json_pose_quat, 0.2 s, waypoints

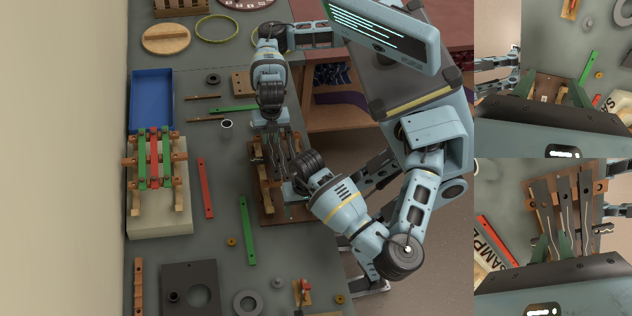R 443 -13 129, 0 0 -100, -100 0 0, 21. L 403 303 169, -1 0 -100, 100 0 -1, 66. Base. Camera 660 1141 1459, -6 -63 -77, -99 11 -2
{"right": {"position": [0.443, -0.013, 0.129], "rotation": [0.002, 0.709, -0.706, -0.001], "gripper": 0.021}, "left": {"position": [0.403, 0.303, 0.169], "rotation": [0.003, -0.707, -0.707, 0.004], "gripper": 0.066}, "base": [0.000, 0.000, 0.000]}

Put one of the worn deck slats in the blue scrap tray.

{"right": {"position": [0.443, -0.013, 0.128], "rotation": [0.001, 0.709, -0.706, -0.002], "gripper": 0.000}, "left": {"position": [0.403, 0.303, 0.168]}, "base": [0.004, -0.001, 0.000]}
